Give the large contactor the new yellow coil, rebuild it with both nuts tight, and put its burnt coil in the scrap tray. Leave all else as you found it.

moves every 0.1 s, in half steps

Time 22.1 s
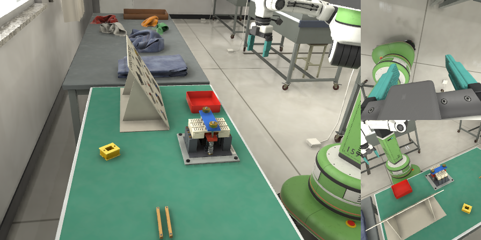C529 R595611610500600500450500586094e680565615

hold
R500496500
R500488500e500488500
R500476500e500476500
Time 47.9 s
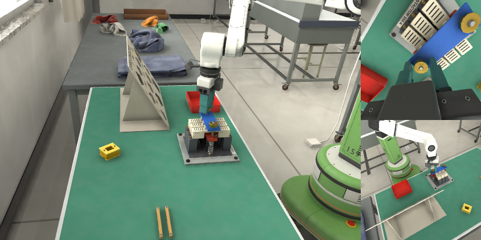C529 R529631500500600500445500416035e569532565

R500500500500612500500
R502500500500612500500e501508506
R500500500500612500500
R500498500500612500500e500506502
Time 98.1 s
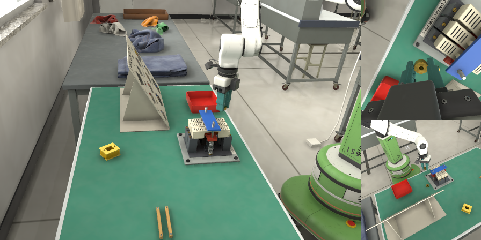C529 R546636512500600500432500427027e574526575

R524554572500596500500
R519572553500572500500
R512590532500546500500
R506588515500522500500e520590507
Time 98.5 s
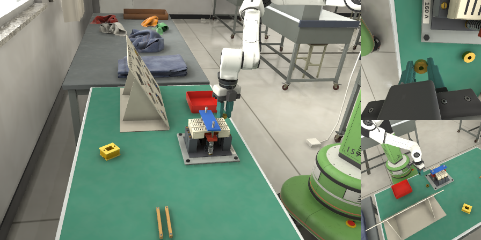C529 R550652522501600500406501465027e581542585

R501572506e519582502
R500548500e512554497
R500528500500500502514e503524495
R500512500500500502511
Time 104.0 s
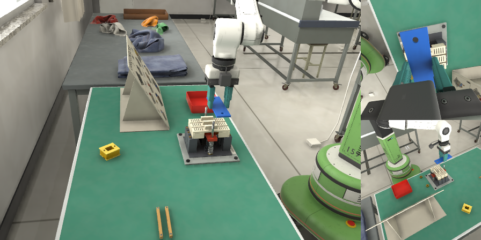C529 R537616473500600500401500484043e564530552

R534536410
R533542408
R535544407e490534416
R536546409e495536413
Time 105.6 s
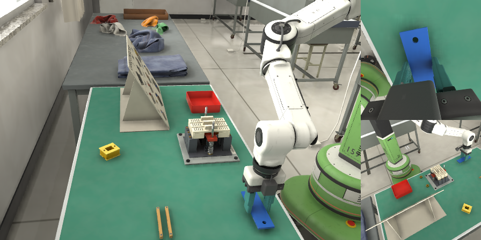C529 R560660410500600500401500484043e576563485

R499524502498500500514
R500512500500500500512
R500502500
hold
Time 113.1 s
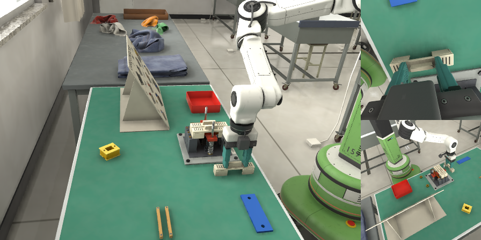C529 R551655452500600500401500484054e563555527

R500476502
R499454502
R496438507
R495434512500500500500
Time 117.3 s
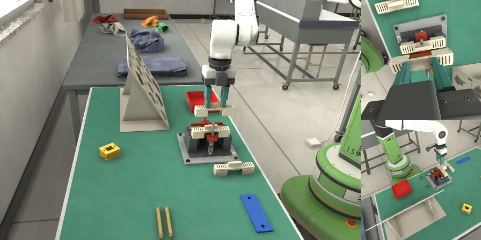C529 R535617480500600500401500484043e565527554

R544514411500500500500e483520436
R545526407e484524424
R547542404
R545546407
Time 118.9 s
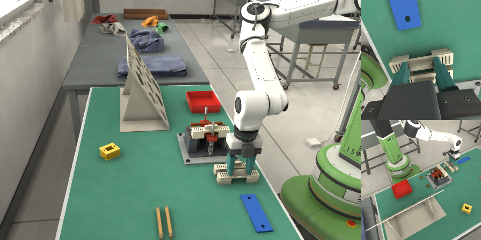C529 R552655443500600500401500484054e564555518

hold
hold
hold
R500476502
R499452504
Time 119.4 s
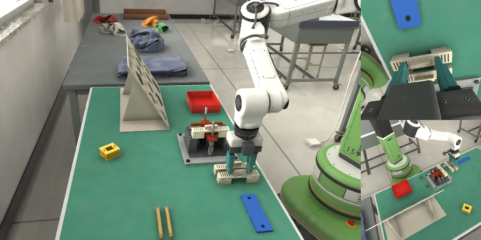C529 R552652443500600500401500484054e564554518

R491436514
R486434528e489450540
R473440550e490450554
R464448566e495458563
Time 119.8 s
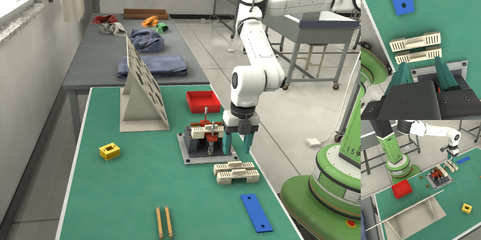C529 R548639451500600500401500485054e561545526

R457456578e499464574
R455460585e501462574
R455466587e507466572
R456466583e511472569
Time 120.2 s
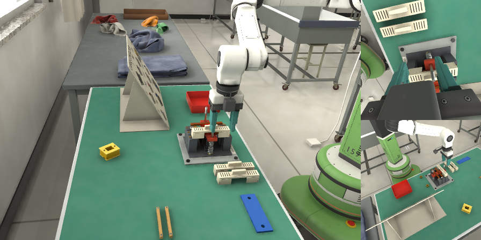C529 R538630469500600500401500484054e562537542

R462474571e512476557
R470492556e508490541
R480514536e505506519
R491542521e504524507
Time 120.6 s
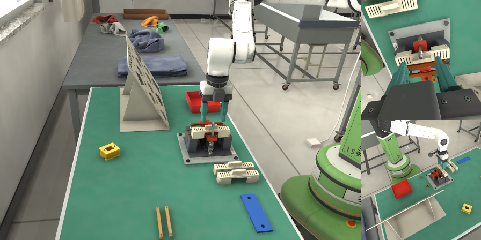C529 R533631479500600500401500484054e564535551

R496542507
R500538502
R500522500
hold
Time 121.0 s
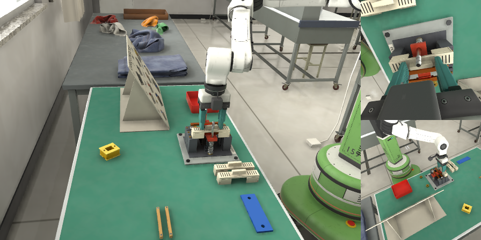C529 R532637480500600500401500484054e564540550

hold
R502498500500500500460
R500498500500500500460
R500498500500500500460
hold
R500500500500500500460
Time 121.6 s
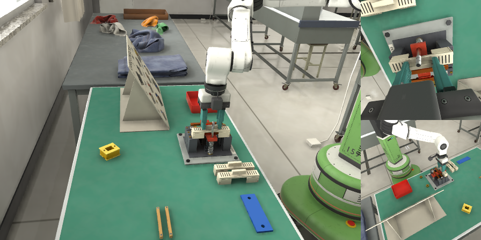C529 R532637480500600500401500484044e564540550

R500500500500500500490
R500500500500500500490
R502500500500500500490
hold
hold
R500500500
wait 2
R500478500
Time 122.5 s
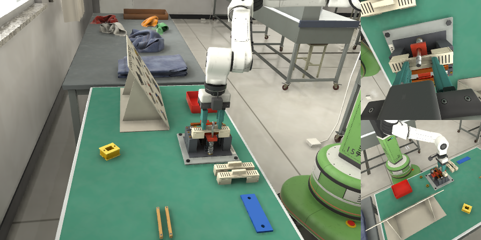C529 R533637480500600500401500484043e564540550

R500458500
R500444500e501462512
R501442498e499458506
R504436493500500500500
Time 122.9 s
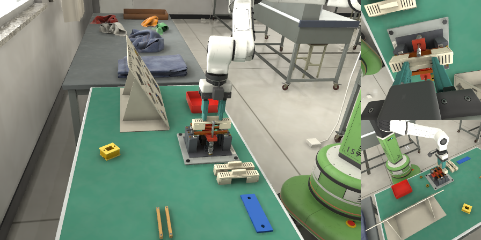C529 R533627480500600500401500484043e564533552

R509436486
R515446468
R523460449e492480465
R531490431e487496447
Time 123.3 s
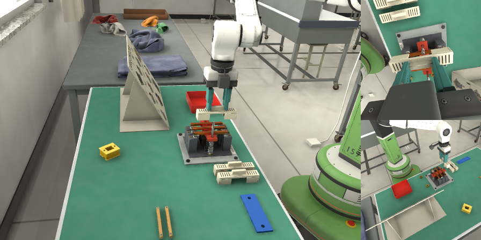C529 R536616473500600500401500484043e563527549

R539518421e487516437
R540540416e487532429
R539548415
R539550415
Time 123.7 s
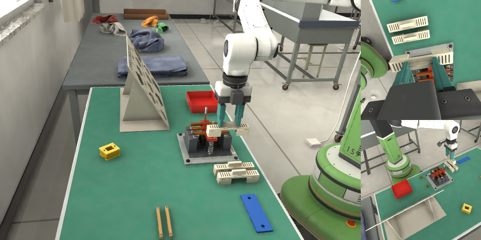C529 R544622456500600500401500484043e561533534

R540554416e501542418
R538556419e505540417
R535560424e510548422
R528576444e514558437
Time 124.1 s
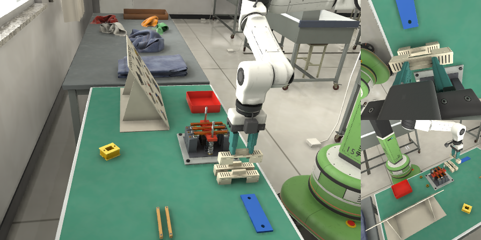C529 R552635438501600501401501484043e562542517

R516584465e516556455
R508580484e514550474
R501562496e511538487
R500540500
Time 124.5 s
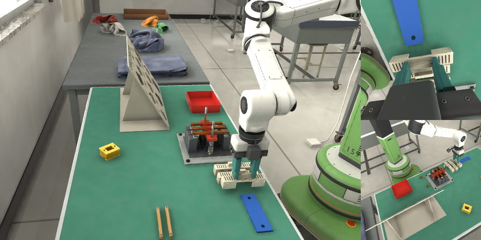C529 R554651433500600500401500484043e565553509

R500524500498500500514
R500510502500500500511
R499502502
hold
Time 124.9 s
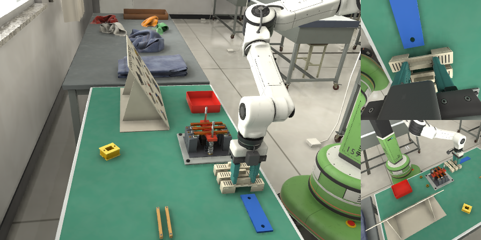C529 R554655434500600500401500484051e565555509

hold
hold
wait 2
R500476502
R501452504500504500466
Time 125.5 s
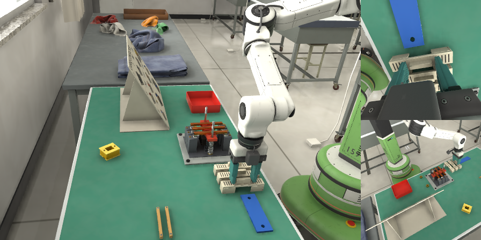C529 R554653434500600500401500484054e565554509

R497438513498510500500
R494436528500520500500e485454541
R487440548500536500500e485454557
R483450568500550500500
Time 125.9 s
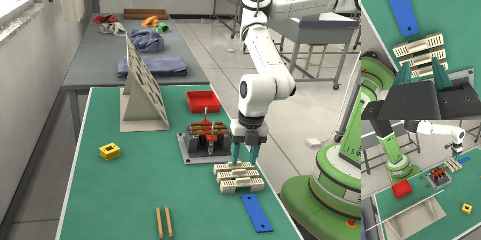C529 R552640439500600500400500500039e562546518

R480466587502562500500
R478476596501568498500
R476484598500572498500e504486596
R475484601500572500500
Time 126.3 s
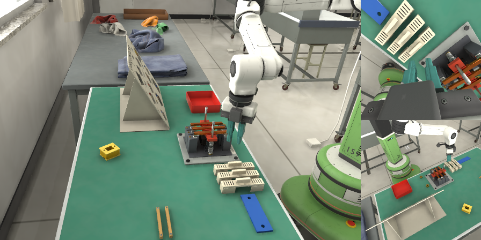C529 R548634459500600500412500547020e562542537

R475484601500572500500
R475484601500574500500
R477484600500574500500e525490589
R478486598500570500500e528488582
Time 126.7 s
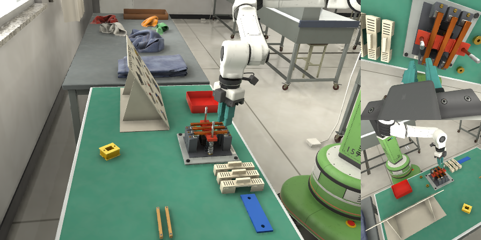C529 R542631480500600500449500586020e566541557

R479502585502560500500e526498564
R483520566501548498500e521514544
R491540539500530500500e514526523
R496552519500514500500
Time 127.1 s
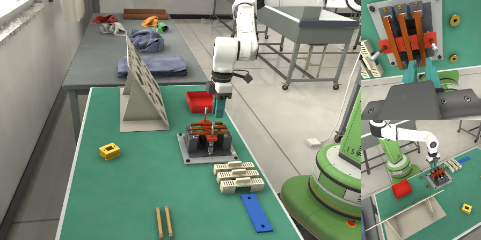C529 R539634495500600500483500598020e571543568

R499550506
R499538502500502500480
R500520500
hold
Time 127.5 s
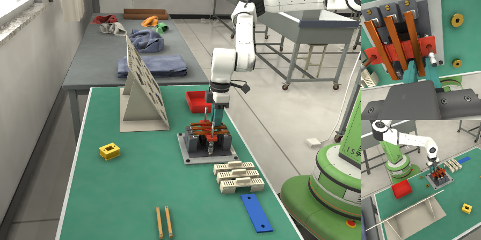C529 R539643496500600500485500599020e571548567

hold
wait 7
R500498500
hold
hold
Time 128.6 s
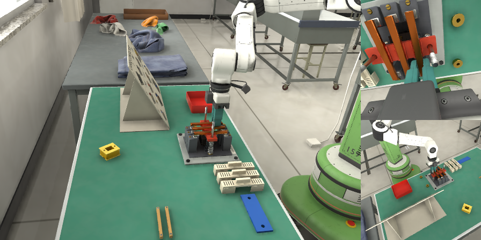C529 R539643495500600500485500599011e571548567

R500478500
R500456500
R500442502e498460509
R500440502e498454509
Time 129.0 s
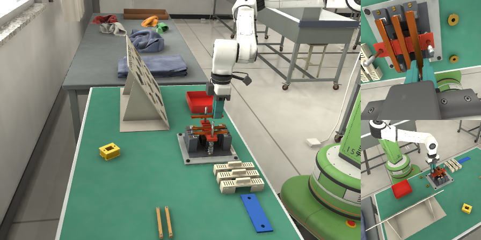C529 R539633495500600500485500599011e571544568

R499438506
R497438515
R495444532
R492456551
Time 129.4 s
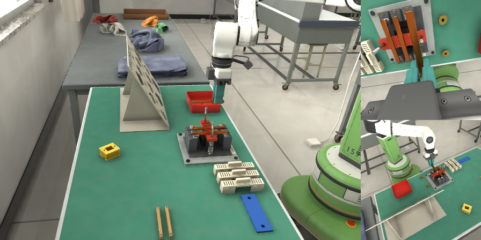C529 R538621500500600500485500599011e573535573

R489486573
R486514586e533496550
R485538592e534508547
R485550592e533520542
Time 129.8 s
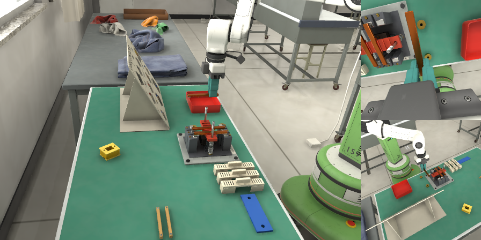C529 R535625518500600500485500599011e579534583

R485556592e532526538
R485556590e531528534
R486560586e530530530
R488568577e523538519
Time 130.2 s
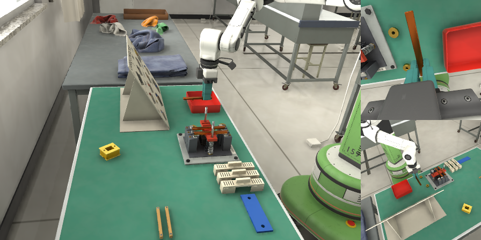C529 R532639537500600500485500599011e586540591

R492584553e514550505
R496592528e504558491
R498584511e498554484
R499564502
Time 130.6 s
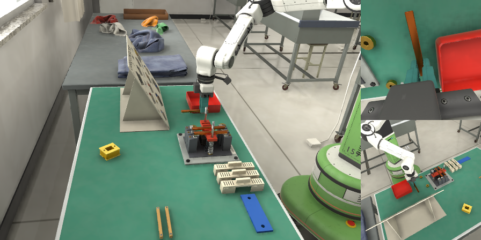C529 R531657543500600500485500599011e588551590

R500542500
R502524500500500502514
R501510498500500500508
hold
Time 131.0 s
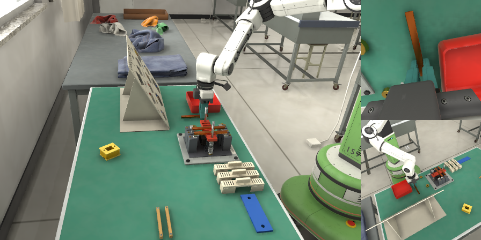C529 R531662543500600500485500599011e588556588

R498498500
hold
hold
hold
hold
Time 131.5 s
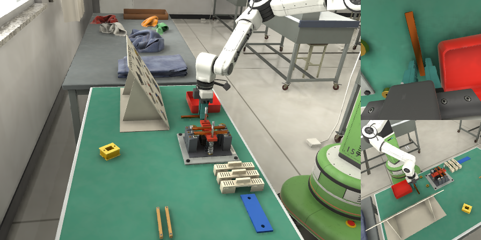C529 R531661543500600500485500599019e587556588

R501476498
R502452493
R504438481
R507438461e490460500
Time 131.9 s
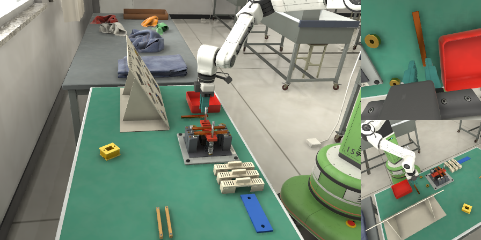C529 R531651540500600500485500599019e588551590

R511444436e478468485
R515454416e471482472
R516464404e466490463
R515466402e465490459
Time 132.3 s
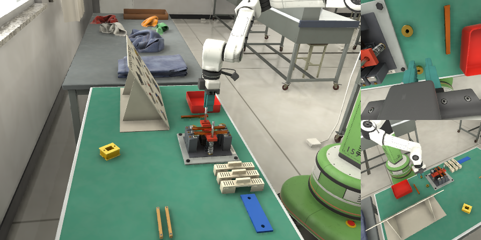C529 R534642522500600500485500599019e582546585

R515466402e464494453
R517468401e463494447
R517468401
R516470406
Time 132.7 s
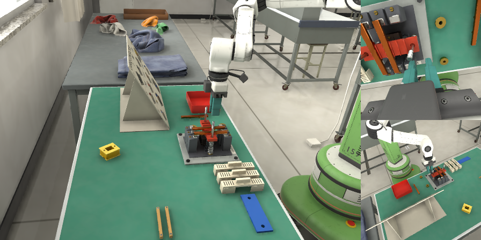C529 R538635501500600500485500599019e574544574

R515478416
R511490434
R506516457e485512464
R503540477e492520473
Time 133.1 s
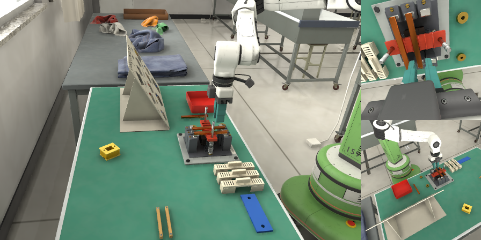C529 R540636489500600500485500599019e569546564

R502546491
R501536498
R500520500
hold
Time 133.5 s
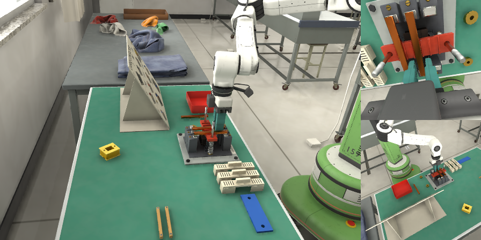C529 R540643488500600500485500599019e569551562

hold
R500498502500500502481
hold
hold
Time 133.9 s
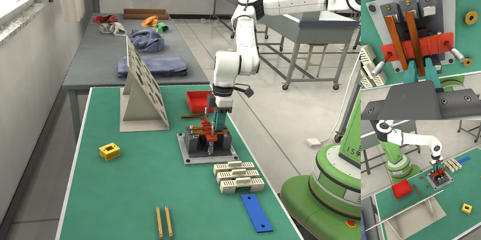C529 R540642488500600500485500599019e569551562

hold
hold
hold
hold
hold
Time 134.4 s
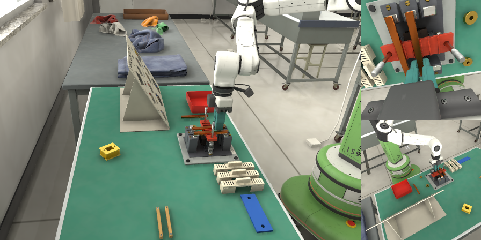C529 R540642488500600500485500599011e569551562

R500478500
R500456500
R499440506
R499438515
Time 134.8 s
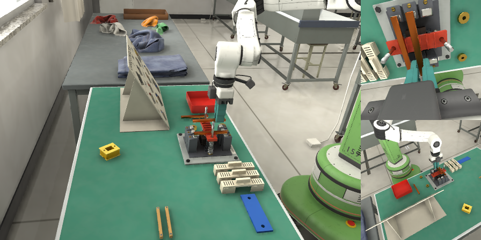C529 R540633489499600500485500599011e569546564

R495438530e507454529
R492446545e514452540
R490470568
R488496585500500498500
